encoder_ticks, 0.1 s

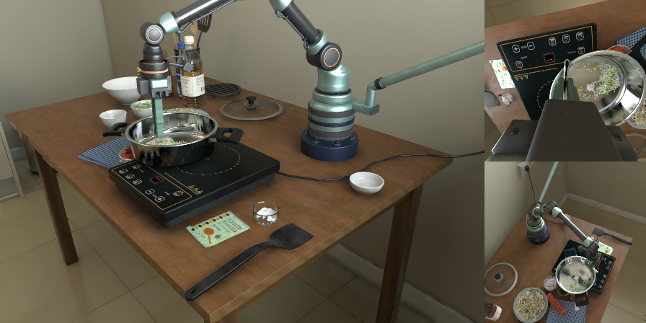R joints 15 38 73 66 0, 500 -138 167, 5 -1 -100, -27 -96 0, 7. Camera 948 721 556, -57 -69 -45, -76 65 -3
2223,2475,2884,2798,2048,7

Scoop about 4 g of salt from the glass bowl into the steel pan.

2284,2523,2806,2823,2050,0
